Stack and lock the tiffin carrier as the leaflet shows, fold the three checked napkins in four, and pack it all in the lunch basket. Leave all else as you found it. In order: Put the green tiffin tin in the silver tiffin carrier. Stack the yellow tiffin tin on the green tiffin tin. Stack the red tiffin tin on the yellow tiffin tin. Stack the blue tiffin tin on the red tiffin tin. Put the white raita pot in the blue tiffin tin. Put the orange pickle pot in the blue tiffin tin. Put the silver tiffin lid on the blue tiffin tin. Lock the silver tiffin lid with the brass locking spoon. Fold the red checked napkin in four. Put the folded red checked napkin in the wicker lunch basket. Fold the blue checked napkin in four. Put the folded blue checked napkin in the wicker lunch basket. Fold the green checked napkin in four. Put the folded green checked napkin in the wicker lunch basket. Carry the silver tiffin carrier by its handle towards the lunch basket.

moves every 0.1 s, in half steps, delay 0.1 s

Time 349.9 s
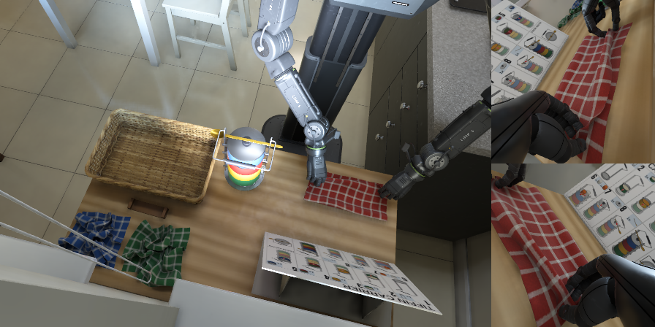C565 R571763361500600498517498401014t512525604i520552605m505551605r492533555l482533549e526679433 L630763349499600499580502561009t512471604i520450605m506450605r492466554l482467547e679658392

R499500504t501496500i500504500m500504500l501500501 L502498504l500500501
R499500504t501500500 L502498504t500504500i500496500m500497500l500500501
R499498504i500503500m500503500 Lt500502500i500498500l500500501
R499496504 L502498504t500503500i500497500m500497500
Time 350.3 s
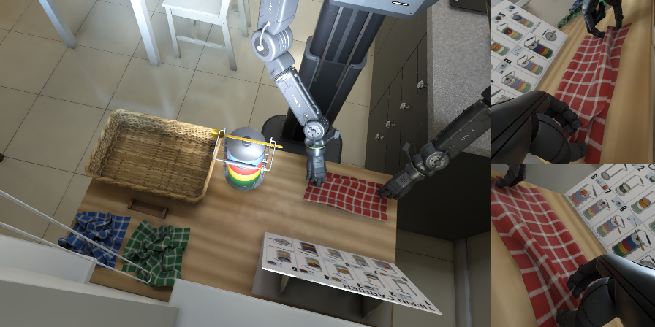C565 R571763362500600498517498401024t512519604i520556605m505556605r492534556l482533550e526679433 L631763350499600499580502561016t512475604i520446605m505446605r492467555l482467548e680658392

R499494504 Ll501500501
R499490504 L500492503i500498500m500498500
R499484504t500499500i500501500m500501500 L499486502t500502500i500498500m500498500
R497476503 L499476502i500498500m500498500
